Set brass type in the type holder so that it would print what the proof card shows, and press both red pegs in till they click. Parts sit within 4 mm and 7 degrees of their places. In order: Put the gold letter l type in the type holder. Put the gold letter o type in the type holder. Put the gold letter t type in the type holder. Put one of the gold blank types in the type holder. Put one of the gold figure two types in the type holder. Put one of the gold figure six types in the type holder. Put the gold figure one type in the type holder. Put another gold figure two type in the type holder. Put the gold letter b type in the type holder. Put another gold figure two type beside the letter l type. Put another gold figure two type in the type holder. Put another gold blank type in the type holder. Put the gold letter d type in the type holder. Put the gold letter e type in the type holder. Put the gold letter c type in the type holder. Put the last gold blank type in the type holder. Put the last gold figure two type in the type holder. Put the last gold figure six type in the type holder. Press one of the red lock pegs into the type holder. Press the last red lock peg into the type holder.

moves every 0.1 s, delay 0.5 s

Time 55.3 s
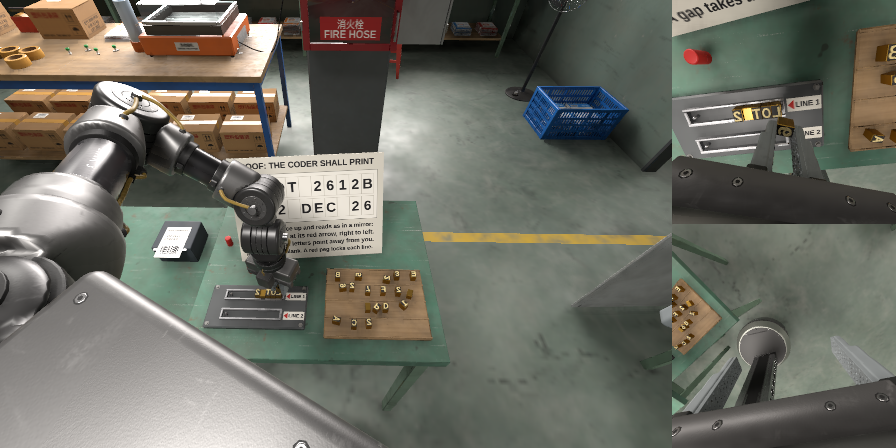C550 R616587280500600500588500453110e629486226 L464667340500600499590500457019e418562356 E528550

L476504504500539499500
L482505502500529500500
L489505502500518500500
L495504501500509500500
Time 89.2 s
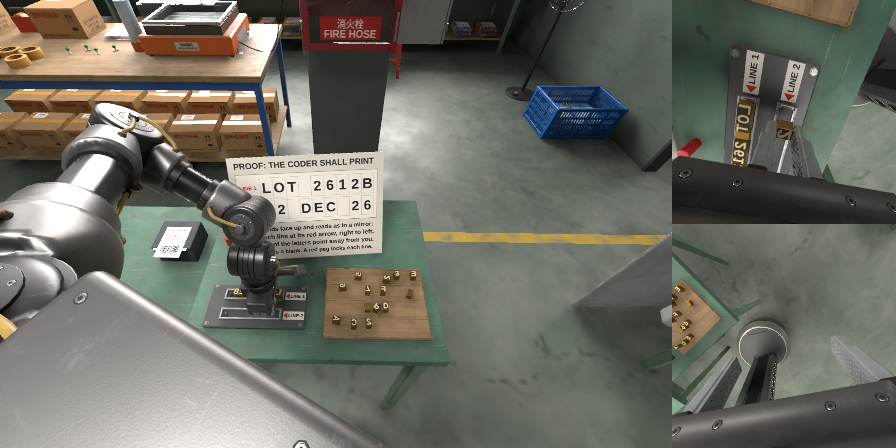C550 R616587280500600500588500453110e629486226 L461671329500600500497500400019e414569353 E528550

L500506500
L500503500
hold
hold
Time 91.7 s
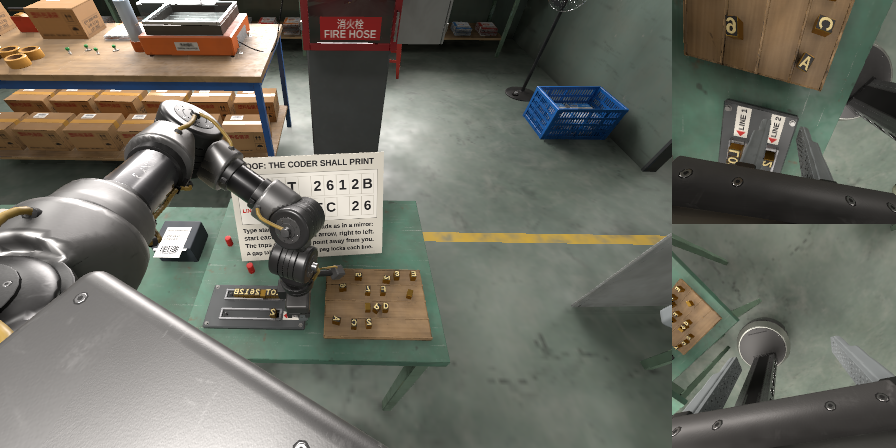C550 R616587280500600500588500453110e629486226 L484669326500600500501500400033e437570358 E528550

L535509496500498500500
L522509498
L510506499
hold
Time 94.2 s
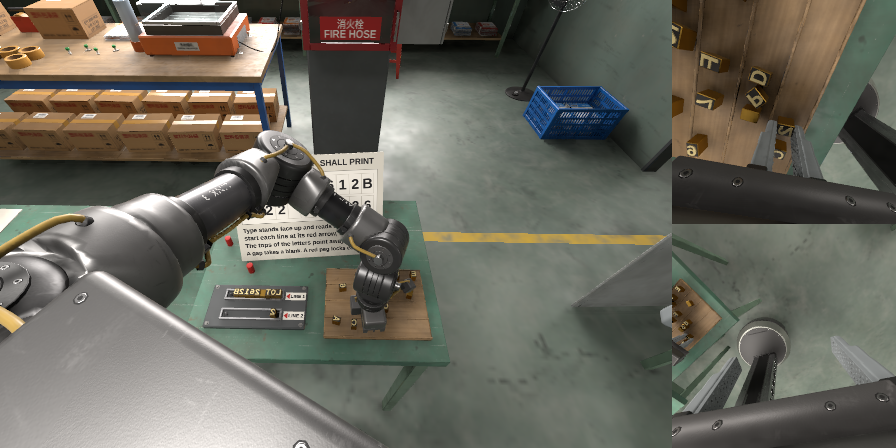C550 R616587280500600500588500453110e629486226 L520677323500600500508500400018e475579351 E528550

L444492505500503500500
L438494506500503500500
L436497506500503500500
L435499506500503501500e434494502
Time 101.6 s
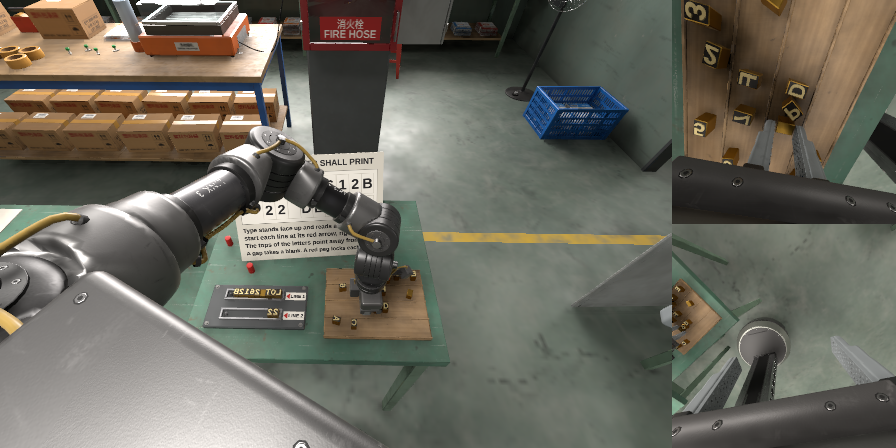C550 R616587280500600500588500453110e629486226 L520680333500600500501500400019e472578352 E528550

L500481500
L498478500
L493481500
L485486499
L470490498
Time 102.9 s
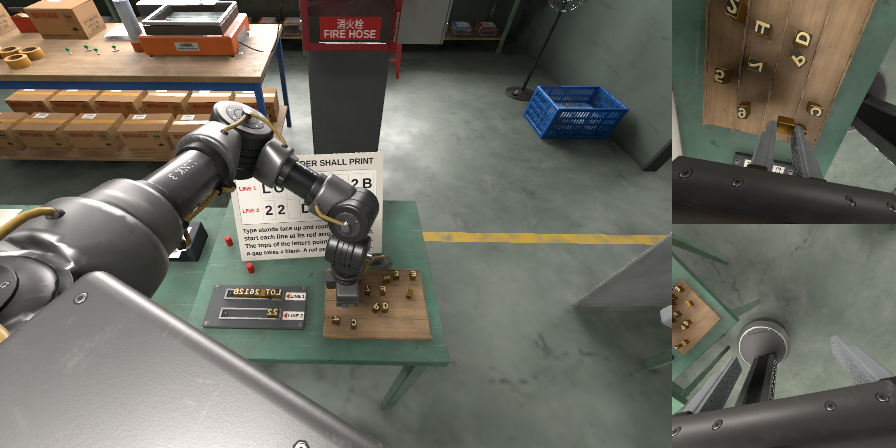C550 R616587280500600500588500453110e629486226 L504668332500600500500500400018e456570358 E528550

L446506496
L460508497
L474509498
L489505500
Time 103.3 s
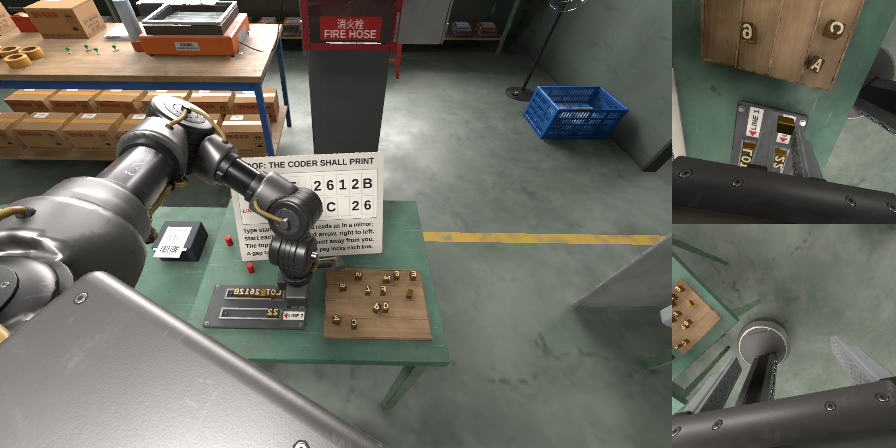C550 R617587280500600500588500453110e629486226 L478667331501600500499500400018e431568358 E528550

L497502500
hold
hold
hold
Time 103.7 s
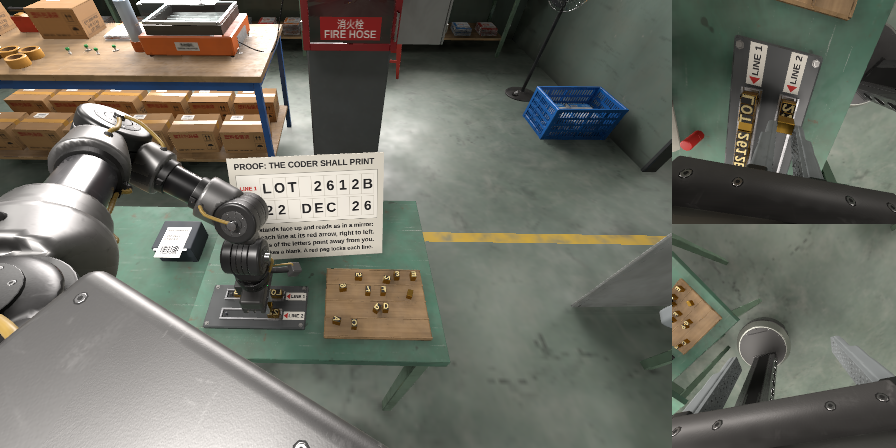C550 R617587280500600500588500453110e630487226 L457670329501600499498499400018e408568351 E528550

L499505500
L500511500
L500514499
L501513499
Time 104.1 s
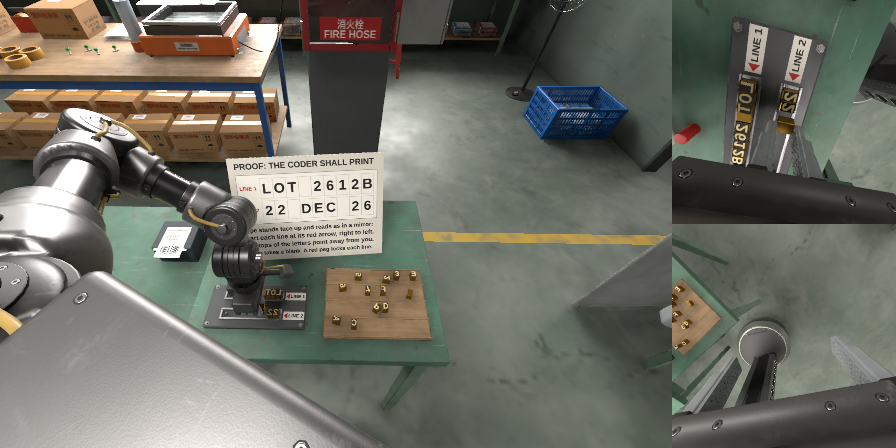C550 R616587280500600500588500453110e629486226 L454671329500600499498499400018e405569349 E528550

L500511500
L500509500
L501505499
L502502499
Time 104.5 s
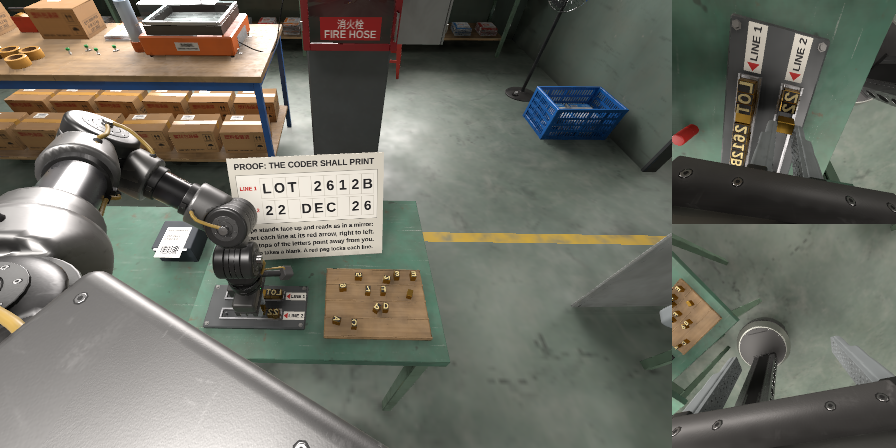C550 R617587280500600500588500453110e629486226 L454673329500600499498500400018e405570349 E528550

L503501500
L503501500
hold
L502501500500501500500
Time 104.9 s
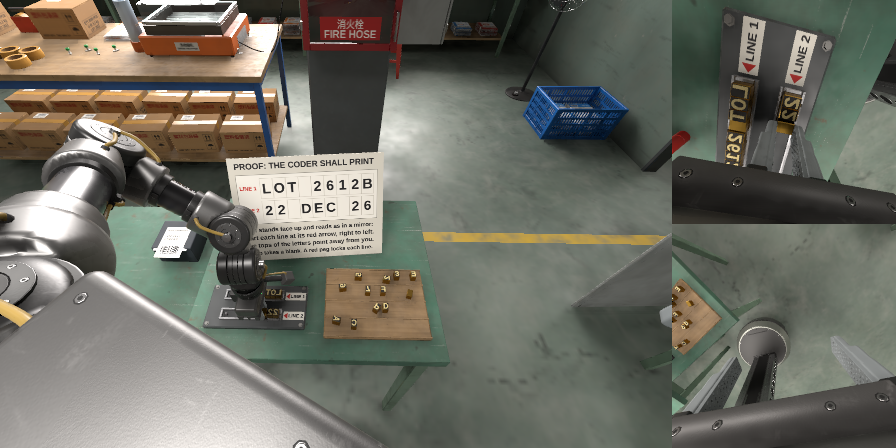C550 R616587280500600500588500453110e629486226 L454678329500600500498500400018e406573349 E528550

hold
hold
L502501499500500500500
hold
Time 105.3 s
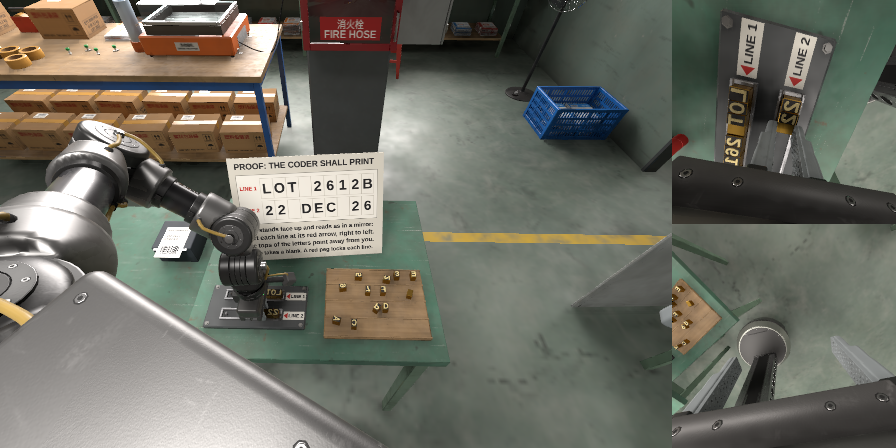C550 R617587280500600500588500453110e629486226 L454679329500600500498500400018e407574349 E528550

hold
hold
L502501500500500500515
L502501500500500500514
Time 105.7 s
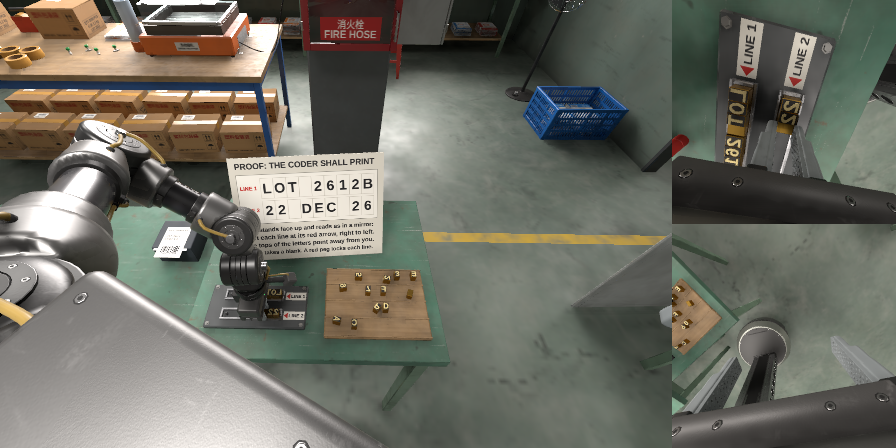C550 R617587280500600500588500453110e629487226 L455679329500600500497500400018e407574349 E528550

hold
hold
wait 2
L499498499
L499493499
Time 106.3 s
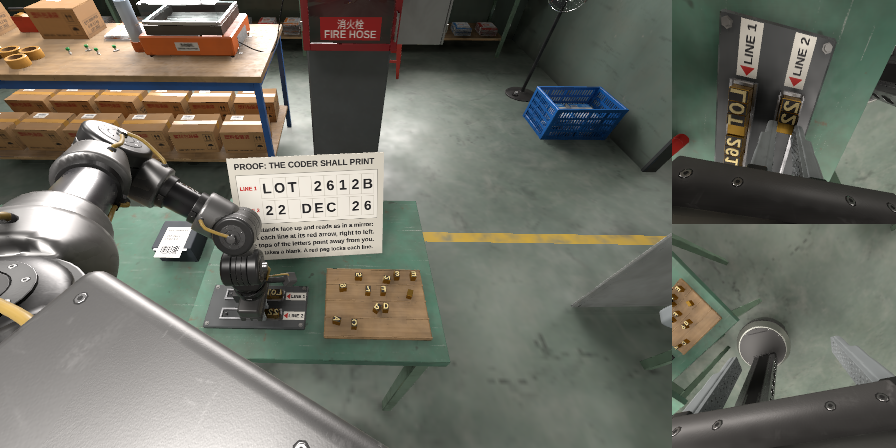C550 R617587280500600500588500453110e629486226 L455679329499600500497500400019e408574349 E528550

L500488500
L501483500
L504483501
L509486500e510491507
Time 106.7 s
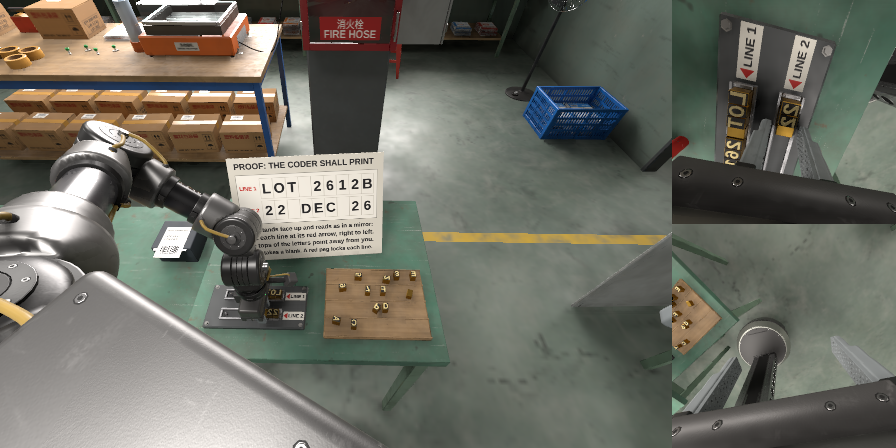C550 R617587280500600500588500453110e629486226 L455679329500600500497500400032e408574349 E528550

L522491501e525496512
L538493502500501500500e542500516
L552494504e557501518
L561495503500501500500e566501516
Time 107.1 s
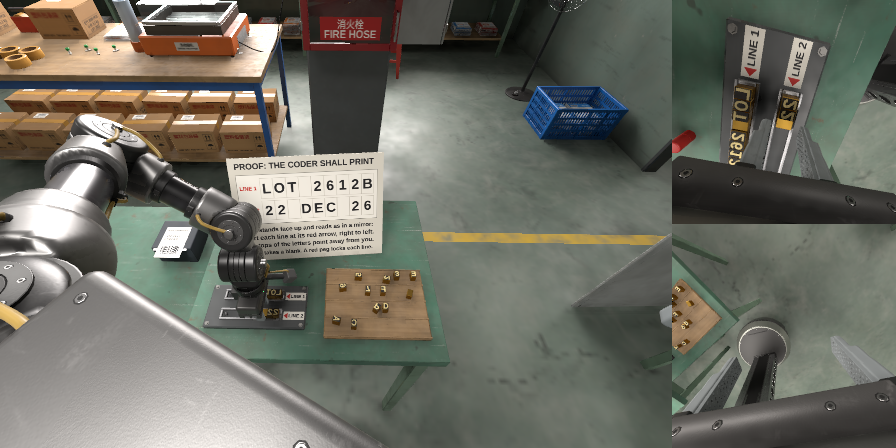C550 R617587280500600500588500453110e629486226 L455674329500600500497500400032e407572350 E528550

L565496503500501500500e569500512
L566497503
L565499503500501500500
L565501503
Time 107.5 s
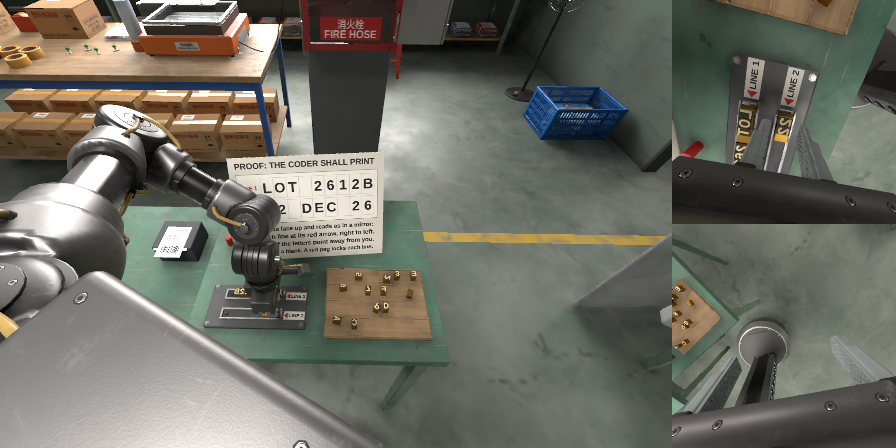C550 R617587280500600500588500453110e630486226 L466670330500600500497500400032e416570354 E528550

L565503503500501500500
L566505504
L563506503500501500500
L559507503
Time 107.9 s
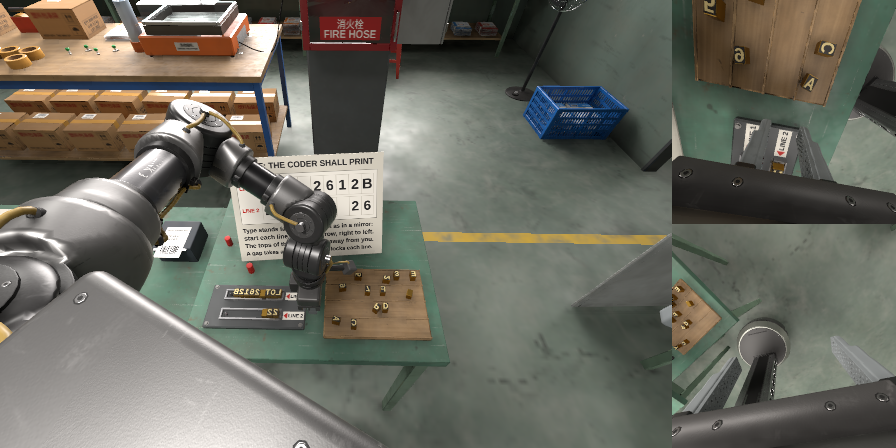C550 R616587280500600500588500453110e629486226 L490669331500600500496500400032e441570358 E528550

L547507502501501499500
L532508502
L516507501
L506504501
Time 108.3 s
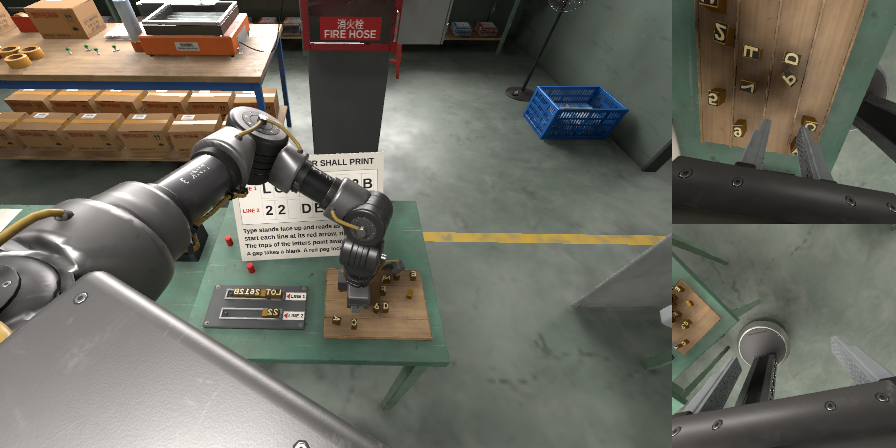C550 R616587280500600500588500453110e629486226 L516670332499600499495499400032e466572356 E528550

hold
hold
hold
L500503500500501500500
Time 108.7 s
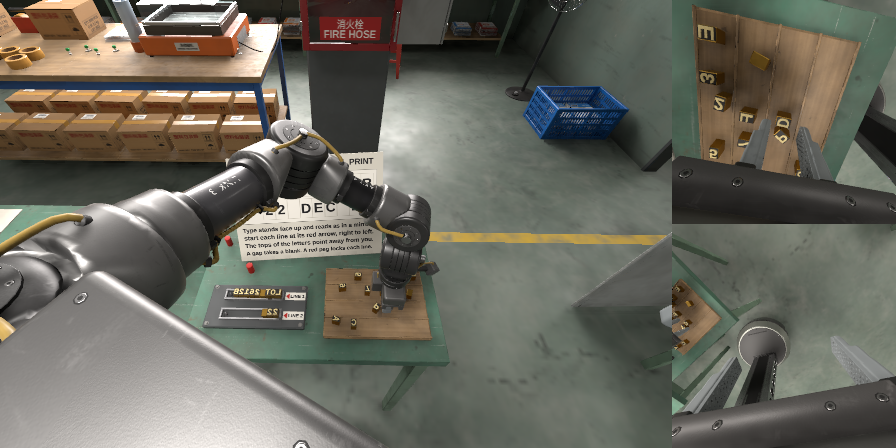C550 R616587280500600500588500453110e629486226 L533673333500600500493500400032e482574350 E528550

L500507500
L499511499
L500512500
L500511500
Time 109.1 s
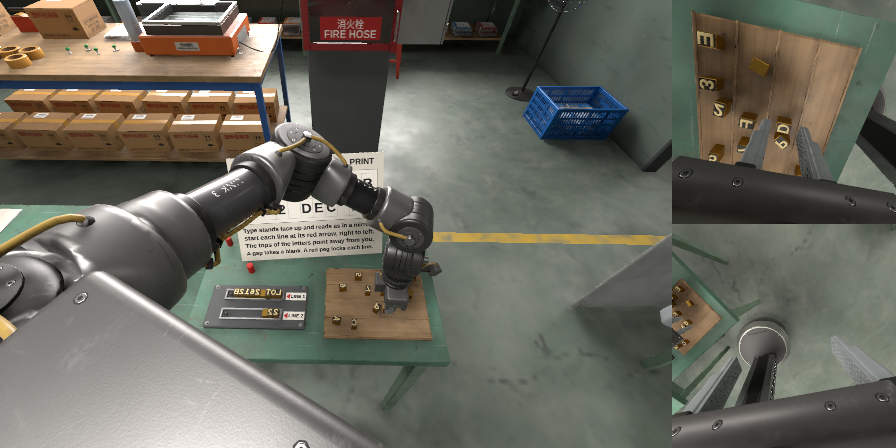C550 R617587280500600500588500453110e629486226 L534674333500600500493500400032e484575349 E528550

L500508500500500500477
hold
L500501500
hold
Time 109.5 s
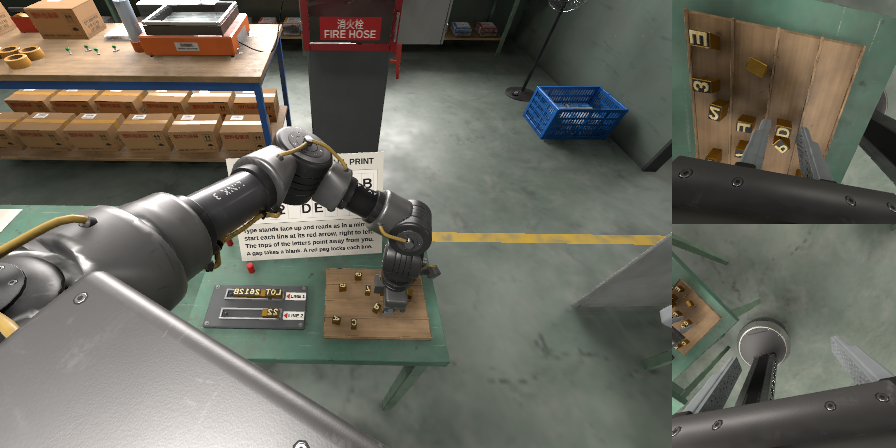C550 R616587280500600500588500453110e629486226 L534677333500600500493500400032e484576348 E528550

L500499500
L500494500
L500488500
L500482500
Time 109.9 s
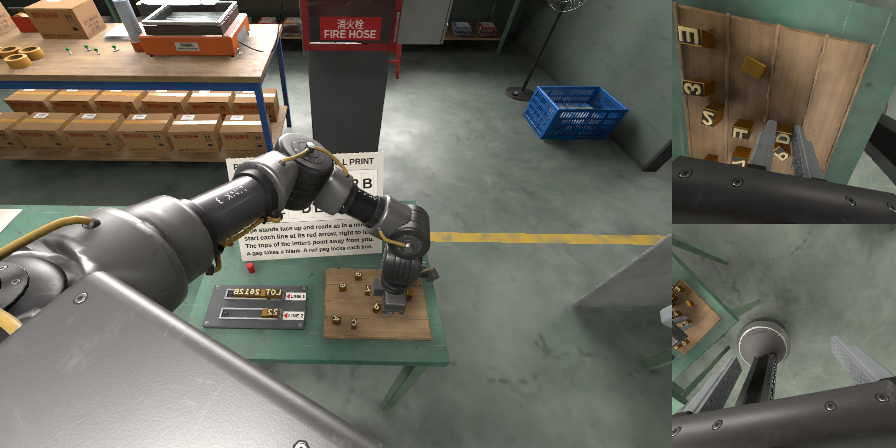C550 R616587280500600500588500453110e629486226 L534680333500600500493500400019e484578347 E528550

L499479499500499500500
L496482500500495500500
L490489500500490500500
L480494499499479500500
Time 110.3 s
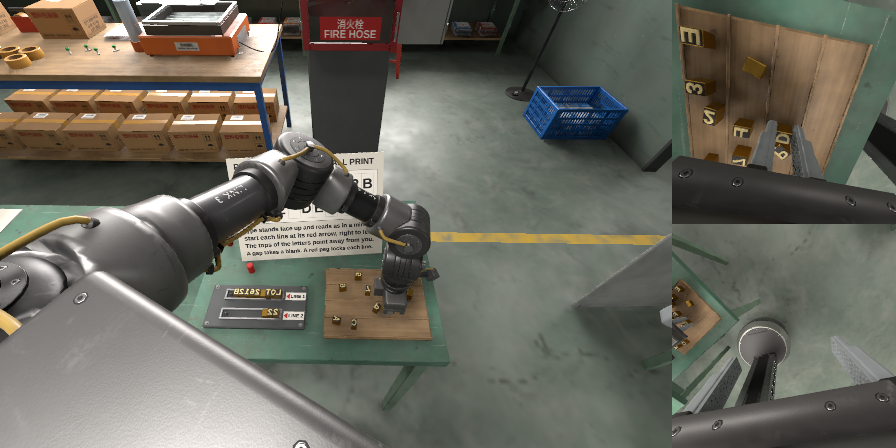C550 R616587280500600500588500453110e629486226 L534678333500600500493500400018e484578348 E528550

L471495498499469500500e473501510
L463495499500461500500
L459494498500457500500
L457495498500454501500e463498510
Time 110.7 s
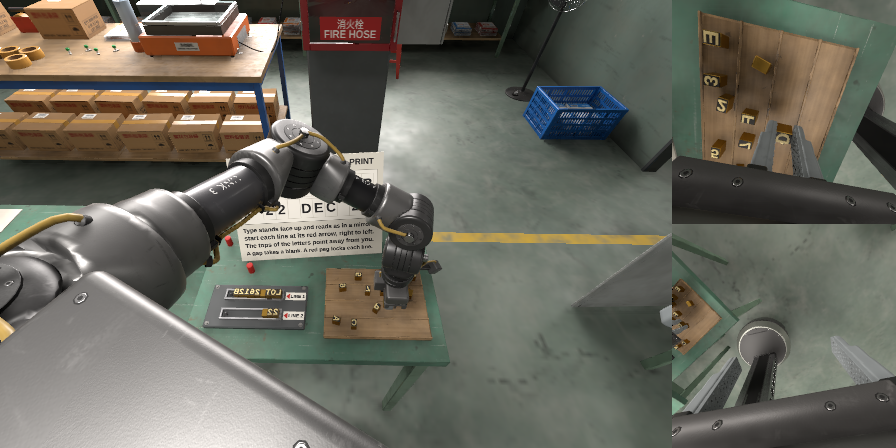C550 R616587280500600500588500453110e629486226 L533671333500600500497500400018e483574350 E528550

L458496498500454501500e466494509
L459496498500454501500e464497507
L459497497500454500500e459502505
L458498498499454500500e458501503
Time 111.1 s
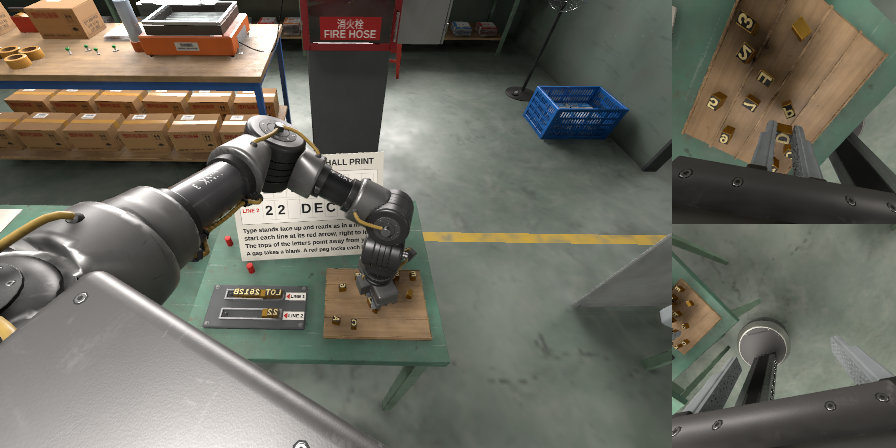C550 R616587280500600500588500453110e629486226 L522669333501600500539500408018e473574353 E528550

L457499498500454500500e458502501
L457499498500454500500
L458500497500454500500
L458501498499454501500
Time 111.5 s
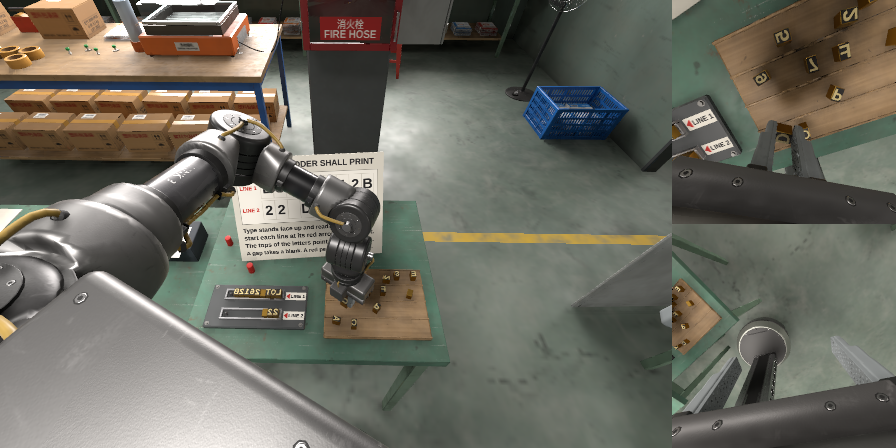C550 R616587280500600500588500453110e629486226 L505667332500600500586500448018e458573357 E528550

L458502498499454501500
L458502498500454500500
L458503498500454500500e455497489
L457504497500454500500
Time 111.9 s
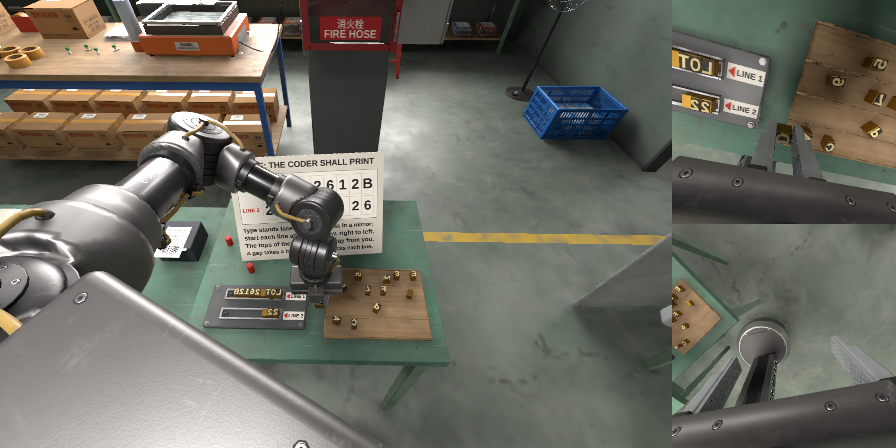C550 R617587280500600500588500453110e629486226 L489667331501600500600499508018e441574357 E528550

L458504498500455500500
L461504498500457500500
L466505498500462500500
L475505498500472500500
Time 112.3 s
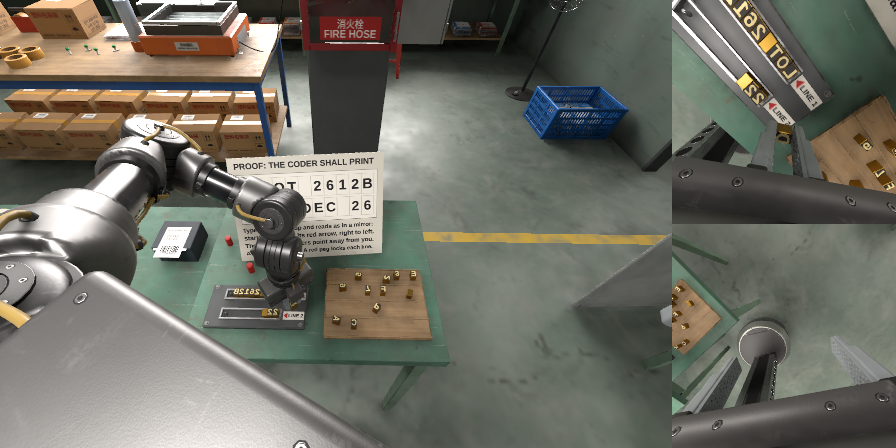C550 R616587280500600500588500453110e629486225 L472667330500600500576500566018e423575354 E528550

L484505499500482500500
L493503500
L497501500500497500500
hold
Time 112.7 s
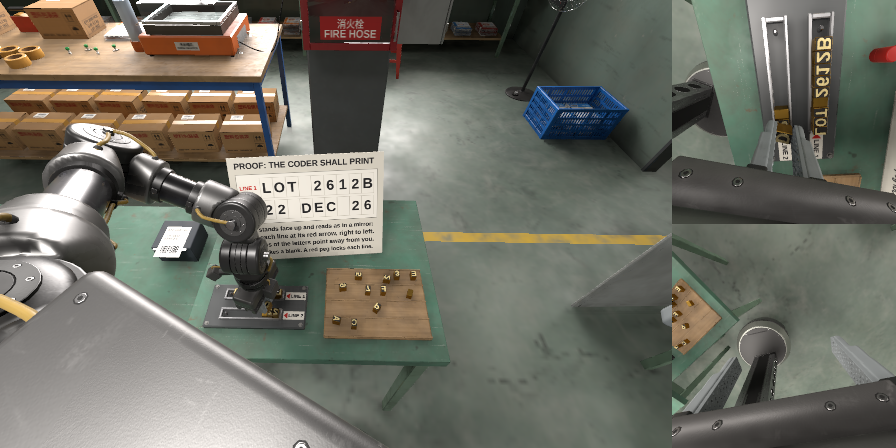C550 R617586280500600500588500453110e629486226 L456669330500600500525500597018e406574348 E528550

hold
hold
L500505499
L500511499
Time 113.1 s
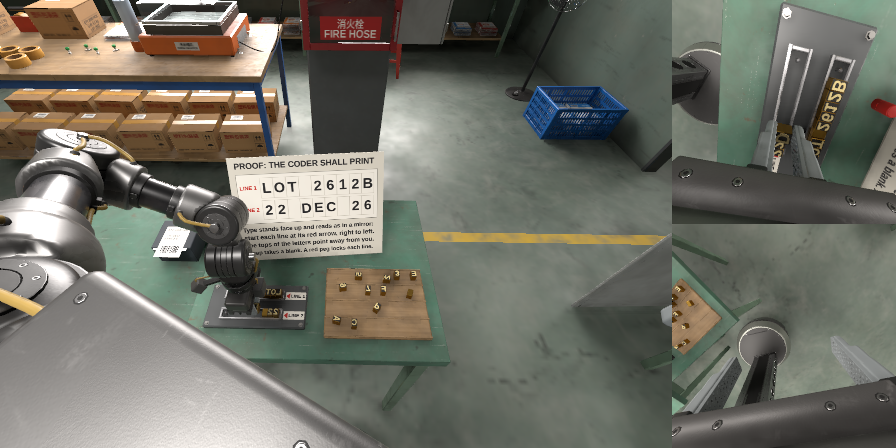C550 R617586280500600500588500453110e629486226 L450671329500600500503500600018e397573344 E528550

L500514499
L500513500
L500511500
L500508500
L501505500
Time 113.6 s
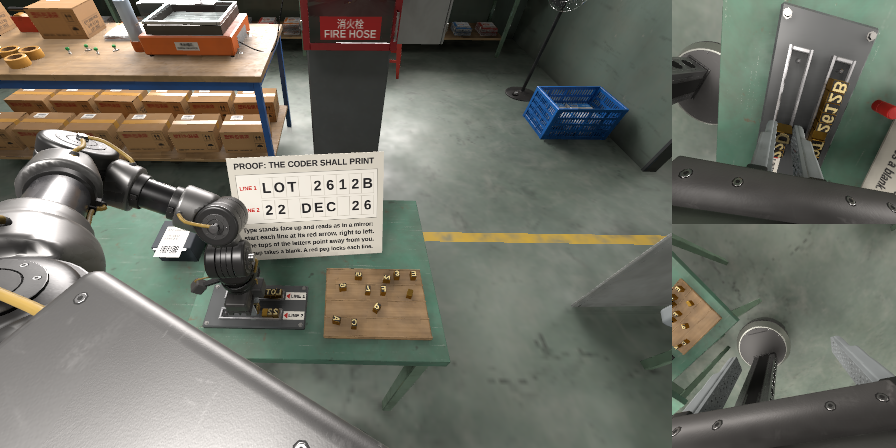C550 R617587280500600500588500453110e629486226 L450672329500600500503500600018e397574344 E528550

L502503499
L503501499
L503501499
hold
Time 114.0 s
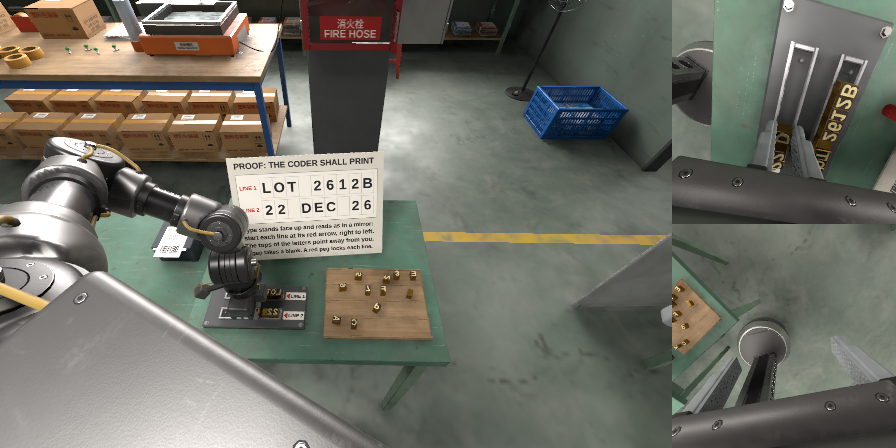C550 R616587280500600500588500453110e629486225 L450677329500600500503500600018e398577343 E528550

hold
L501500499500500500515
L501500499500500500514
hold
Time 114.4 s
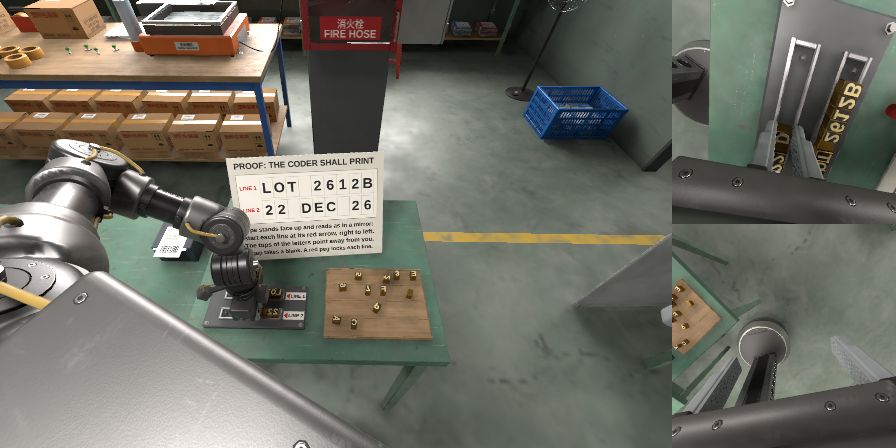C550 R617587280500600500588500453110e629486225 L451678329500600500503500600018e399578343 E528550

hold
hold
L499496500
L499491500
L500485501
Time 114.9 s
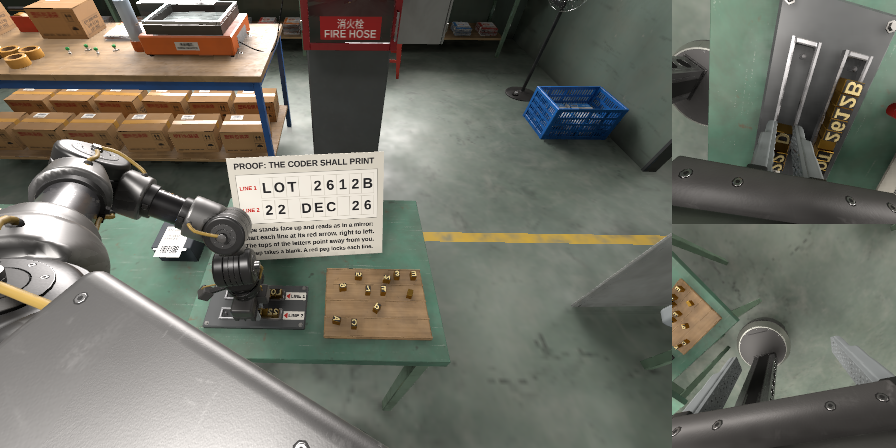C550 R617587280500600500588500453110e629486225 L451678329500600500503500600024e399578343 E528550

L501483501
L507485502
L514490504
L530493508
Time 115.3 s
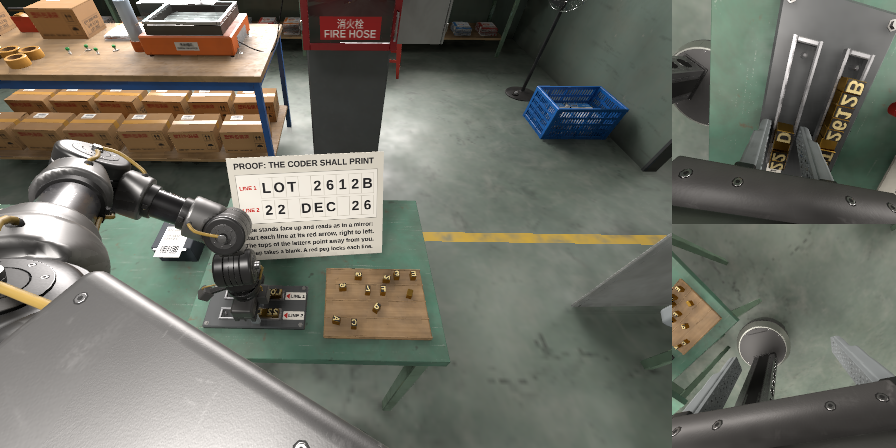C550 R616587280500600500588500453110e629486226 L451678329500600500503500600032e399578343 E528550

L544494512
L556495516
L561496517500499501500
L564496517e566494520
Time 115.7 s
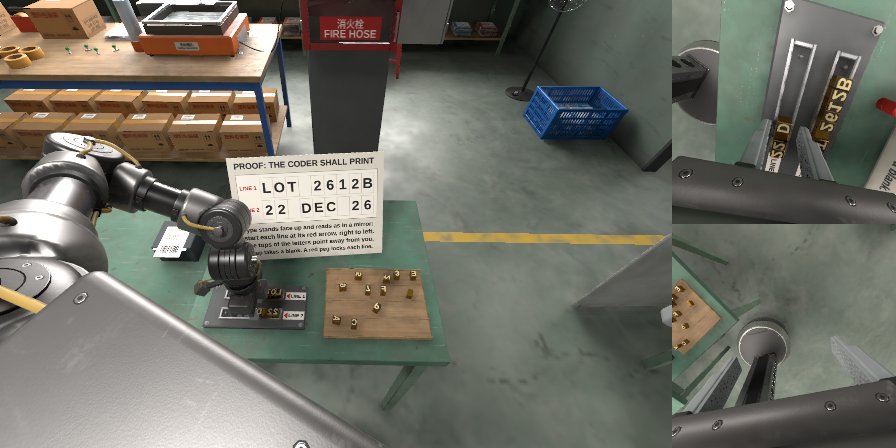C550 R617587280500600500588500453110e629486226 L452672329500600500503500600032e399575344 E528550

L564496517500499500500e568489516
L564497518e564491510
L564499517
L564500517
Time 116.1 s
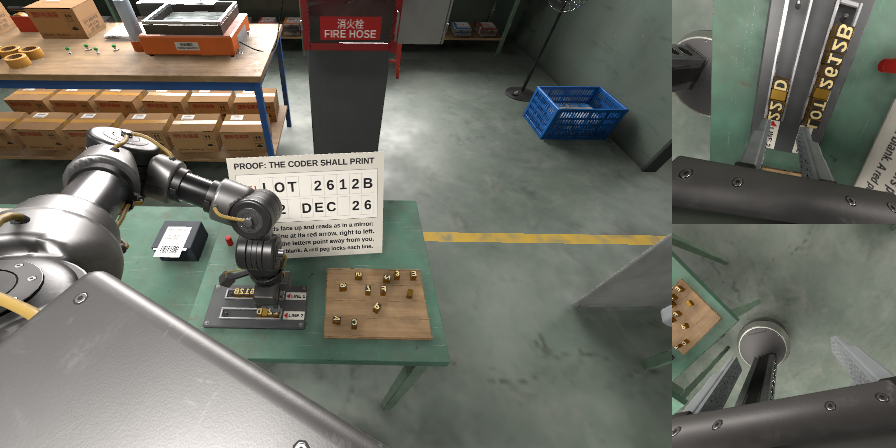C550 R617586280500600500588500453110e629486226 L467670333500600500503500600032e414576351 E528550

L564501517
L563502517500499500500
L563503517
L563505517
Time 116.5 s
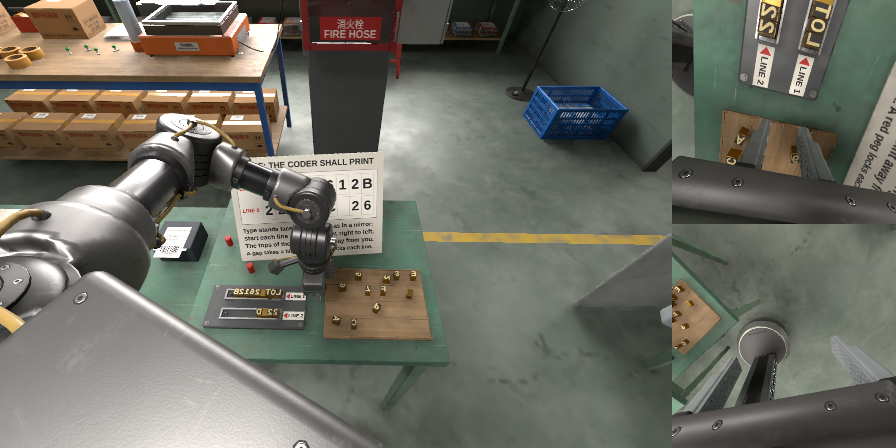C550 R616587280500600500588500453110e629486226 L492669340500600500501500600032e440574357 E528550

L563506517
L559506516
L553507515501499500500
L538507511
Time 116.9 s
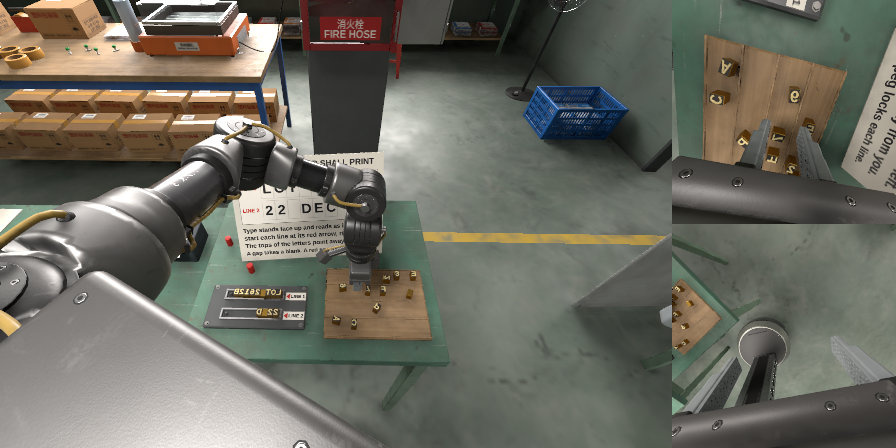C550 R616587280500600500588500453110e629486226 L517669347500600499501501600032e463575355 E528550

L524507507
L510504504501500499500
L503502502
hold
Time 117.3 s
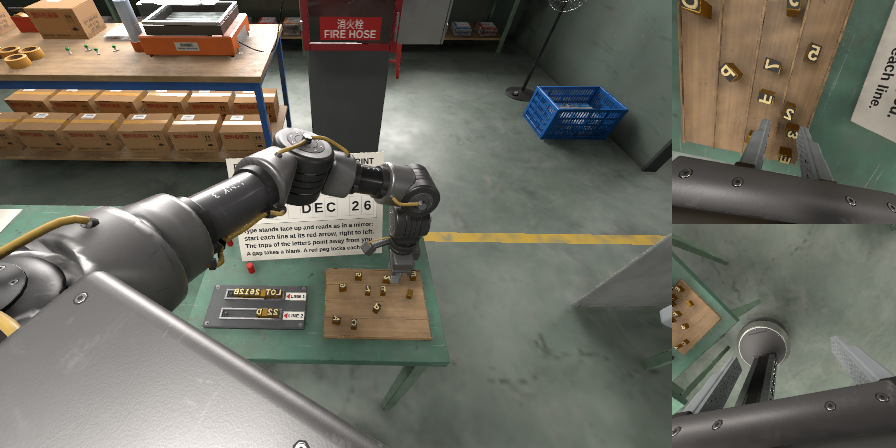C550 R616587280500600500588500453110e629486226 L542671353499600499500501600032e488576346 E528550

hold
hold
L500504500
L499507500500501500500
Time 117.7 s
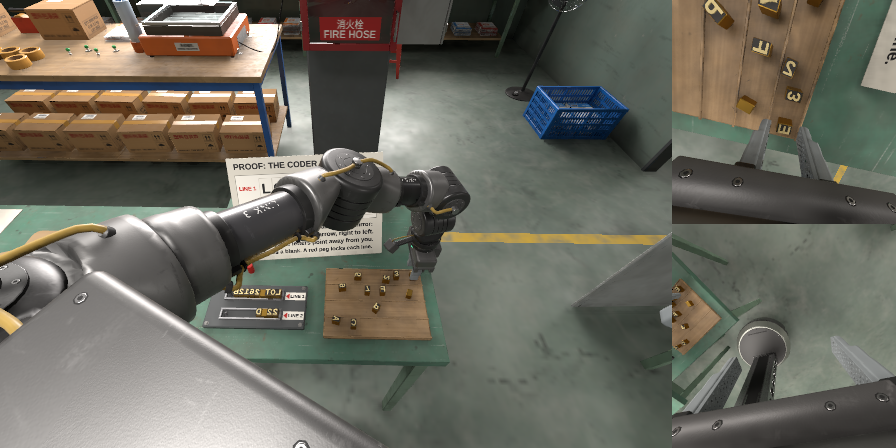C550 R616587280500600500588500453110e629486226 L553674357499600499500501600032e503577336 E528550

L499511500
L499512500
L499512500
L500508501501500500477
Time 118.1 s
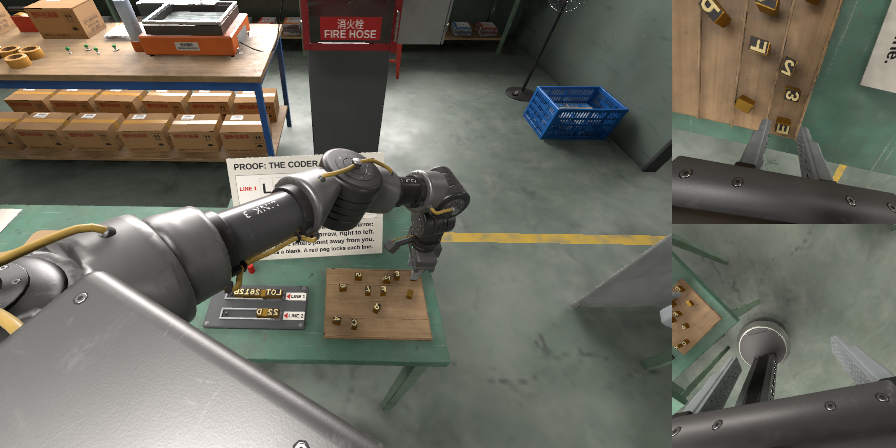C550 R617587280500600500588500453110e629486226 L553674357500600500500500600032e503578335 E528550

L500504500
hold
hold
hold
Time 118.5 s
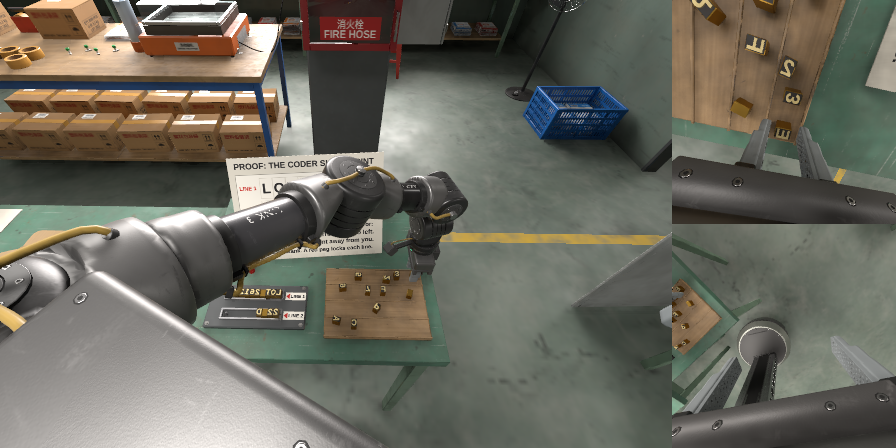C550 R617587280500600500588500453110e629486226 L553678357500600499501501600032e505580333 E528550

L500500500
L500499500
L500494500
L500488500
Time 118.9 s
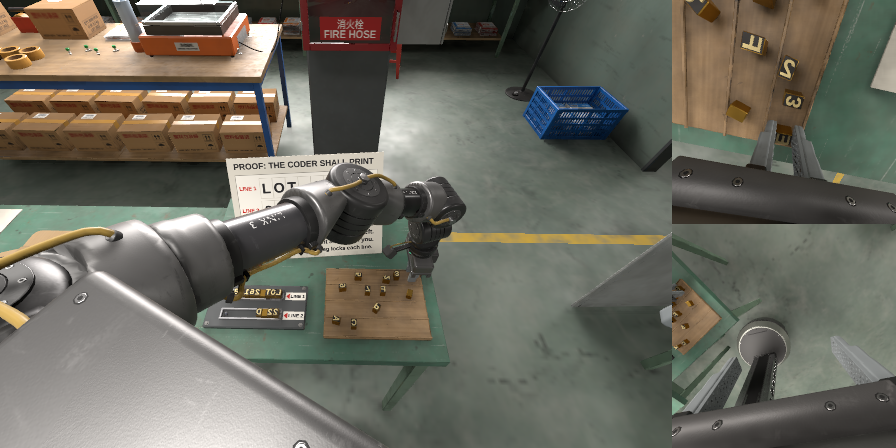C550 R616587280500600500588500453110e629486226 L553680357500600500501500600019e505581332 E528550

L500481500
L498479500
L493482498
L485488496e478489521
L470492492499500500500
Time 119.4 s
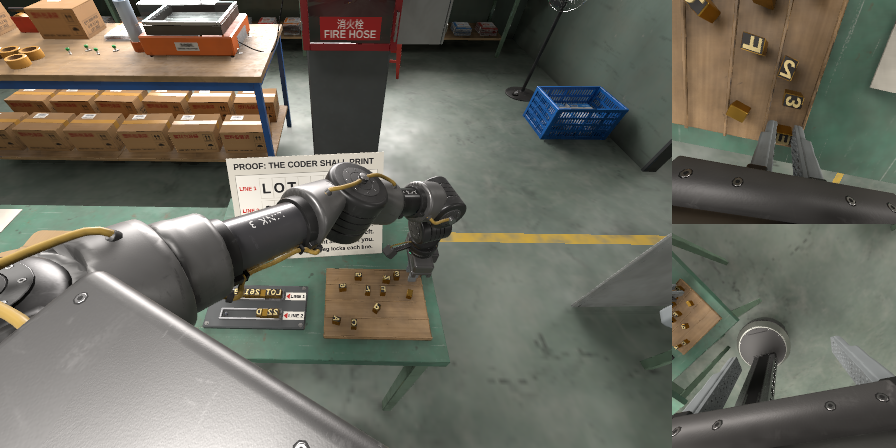C550 R616587280500600500588500453110e629486226 L553679357500600500501500600018e505581332 E528550

L454493488
L441493485
L435494484
L432495483
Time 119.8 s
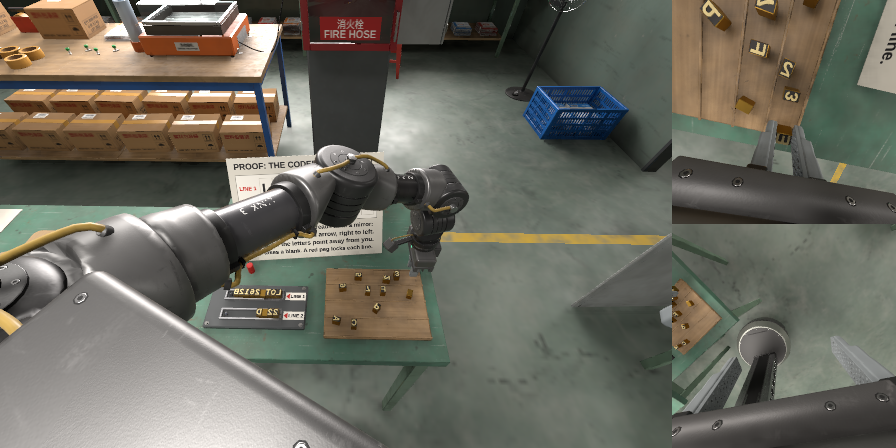C550 R616587280500600500588500453110e629486226 L552672357500600501501499600018e501577338 E528550

L433496482e438496516
L434497482499501501500e443488513
L433498482e444488509
L432500482e442494504
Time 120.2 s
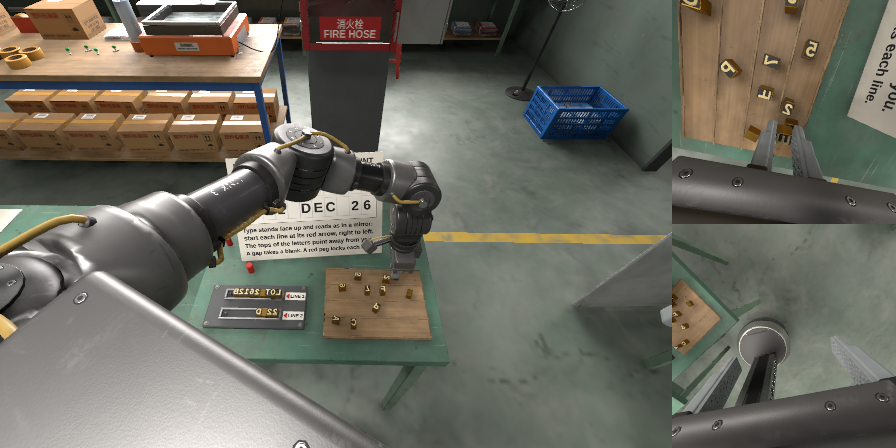C550 R616587280500600500588500453110e629486226 L537669353500600500501500600018e481574350 E528550

L432501482e439498499
L432502482e437499495
L433503482500501500500e436500490
L433504482e434500485
